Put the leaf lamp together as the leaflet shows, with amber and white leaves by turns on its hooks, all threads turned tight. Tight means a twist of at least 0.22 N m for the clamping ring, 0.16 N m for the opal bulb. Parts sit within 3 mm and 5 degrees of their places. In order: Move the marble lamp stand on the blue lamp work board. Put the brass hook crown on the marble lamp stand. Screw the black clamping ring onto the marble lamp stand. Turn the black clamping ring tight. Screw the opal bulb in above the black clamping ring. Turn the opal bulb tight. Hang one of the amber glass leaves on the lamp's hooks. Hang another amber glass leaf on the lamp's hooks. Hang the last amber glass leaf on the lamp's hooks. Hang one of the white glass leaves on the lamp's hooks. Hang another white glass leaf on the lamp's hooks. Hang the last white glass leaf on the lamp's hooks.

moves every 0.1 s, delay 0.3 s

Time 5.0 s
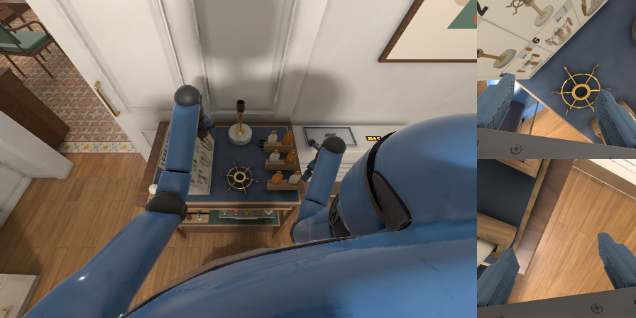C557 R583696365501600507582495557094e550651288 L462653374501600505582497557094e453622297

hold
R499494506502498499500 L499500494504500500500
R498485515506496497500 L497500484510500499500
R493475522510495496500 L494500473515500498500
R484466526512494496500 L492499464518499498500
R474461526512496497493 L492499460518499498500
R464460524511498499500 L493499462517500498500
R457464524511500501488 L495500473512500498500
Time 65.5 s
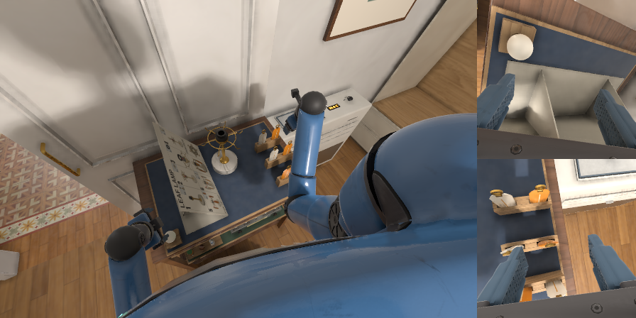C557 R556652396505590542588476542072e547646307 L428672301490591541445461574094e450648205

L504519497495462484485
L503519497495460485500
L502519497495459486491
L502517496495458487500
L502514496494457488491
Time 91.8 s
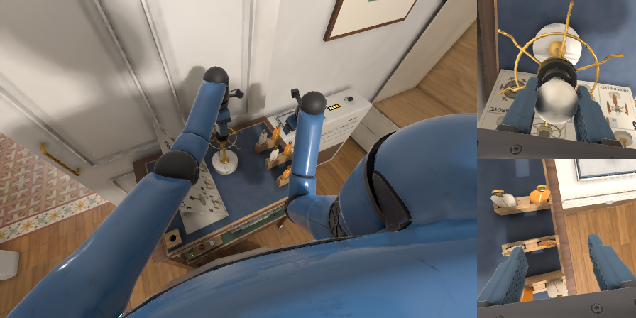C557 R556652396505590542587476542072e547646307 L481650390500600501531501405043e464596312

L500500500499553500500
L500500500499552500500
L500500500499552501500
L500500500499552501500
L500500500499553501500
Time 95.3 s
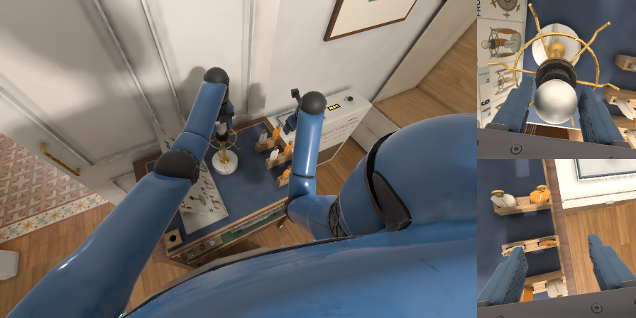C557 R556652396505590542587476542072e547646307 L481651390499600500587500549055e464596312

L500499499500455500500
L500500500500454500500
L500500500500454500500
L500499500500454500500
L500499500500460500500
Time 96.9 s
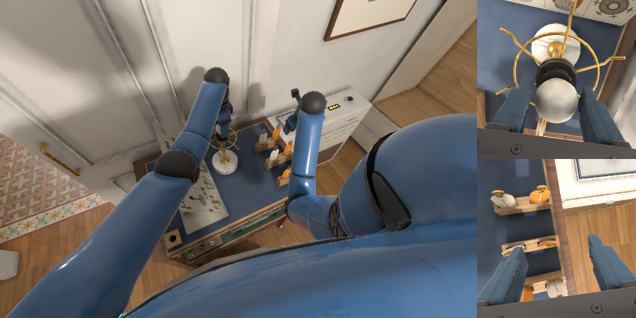C557 R556652396505590542587476542072e547646307 L481651389499600500456500590055e464596312

L500500500500500500495
L500500500500500500495
L499499500500500500495
hold
L499499500500506500500
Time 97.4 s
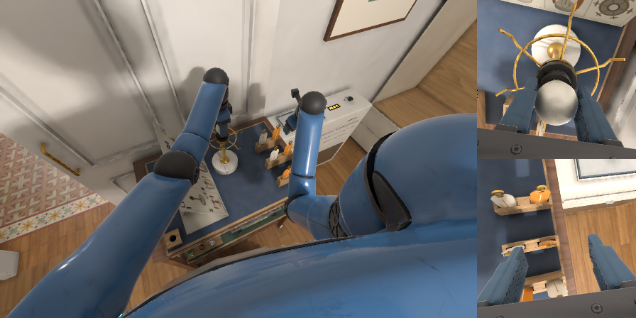C557 R556652396505590542587476542072e547646307 L481651389499600500456500590045e464596312

L500499500500522500495
L500499500500537500500
L500499500500543500500
L500499500500544500500
L500499499500544500500
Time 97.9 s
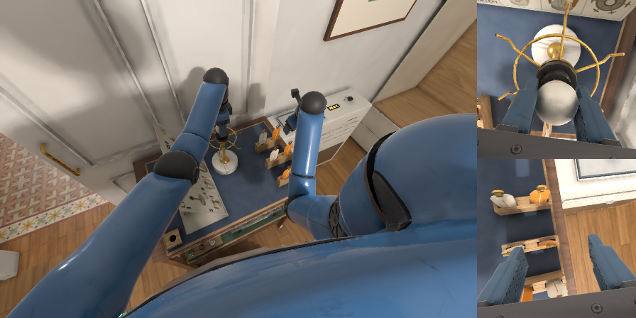C557 R556652396505590542587476542072e547646307 L480651389499600500470500595043e463596312

L499499499500541500500
L499499499500533500500
L499499499500525500500
L499499499499522500500
L499499499499519500500
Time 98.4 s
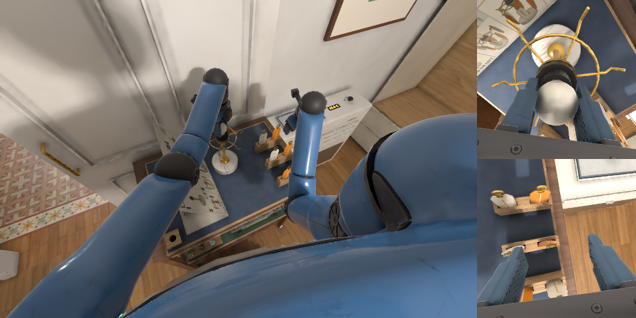C557 R556652396505590542587476542072e547646306 L481651389499600501548500588043e463597311

L500499499500511500500
hold
L500499498500502500500
hold
hold
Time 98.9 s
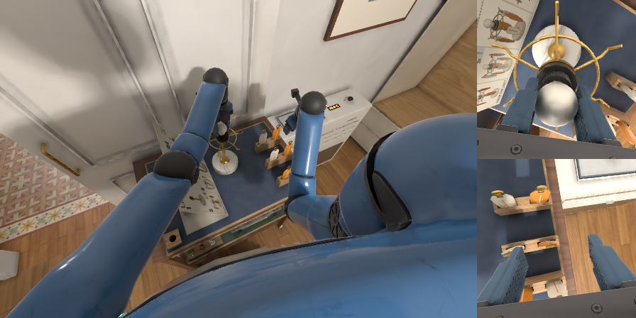C557 R556652396505590542587476542072e547646306 L480651389500600500575500566043e463596311

hold
L500499499500501500521
hold
hold
hold
hold
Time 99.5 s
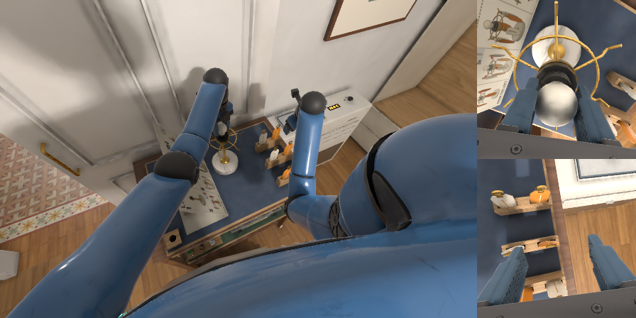C557 R556652396505590542587476542072e547646306 L481651389499600500576500565043e463597311

hold
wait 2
R500503499499488495500 L499489499
R501507499497474489500 L499476499
R501509500496466486500 L496466499502500500500
R501509500496464486497 L492464497504499499500
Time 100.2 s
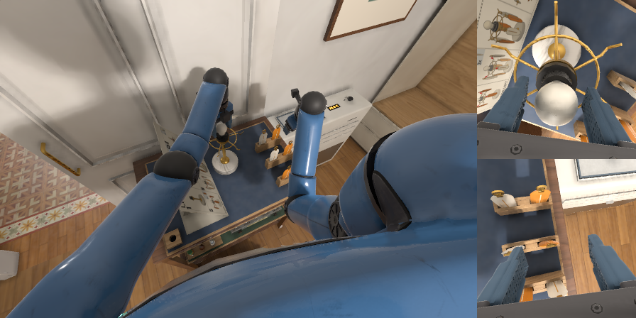C557 R556652396505590542587476542072e547646307 L481651389500600500576500565064e463597311

R501508500496467488500 L482475494508498498500
R501507499497472490500 L474488491512498498500
R500506499498475491496 L470495488513498497500
R500507499497471489500 L464497483515496497500
R501509499497464487500 L458500476516494498500
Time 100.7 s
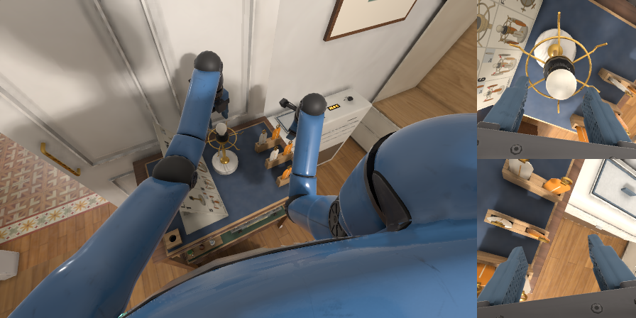C557 R557657396502592538543465583072e547646307 L476636388501600507575494565064e461602309

R501509499497460487500 L457503470514492498500
R501509499497458488496 L459504466512491499500
R501509500497458488500 L460505463509489500500
R501509500497458488500 L460507461507488500500
R501508499498458489500 L460508461505488500500
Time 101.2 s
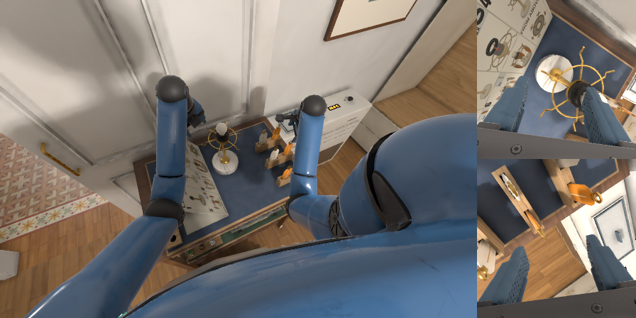C557 R557661396500594534478467592068e548646307 L457635377503594535569472567064e450627292

R501507499498458490496 L459508462504487500500
R500506499498458490500 L459508463504488500500
R500505499498457490500 L461507464504489500500
R500503499499458491500 L465506468504492501500
R501503499499459493500 L471505473504494502500
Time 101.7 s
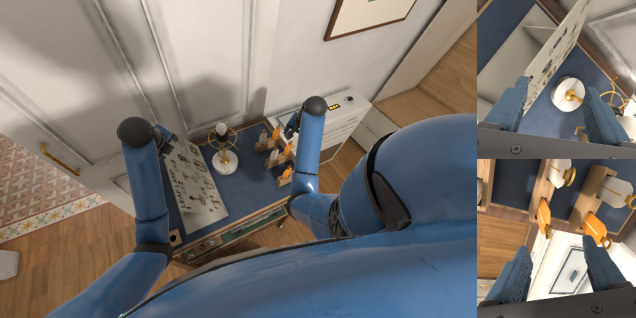C557 R558666396495596527413482547060e549645309 L435638357494588547553462576064e442642271

R501506500499463494500 L482504483503497501500
R500510500500470495500 L493501494
R500509500500482497500
R500504500500493499500
hold
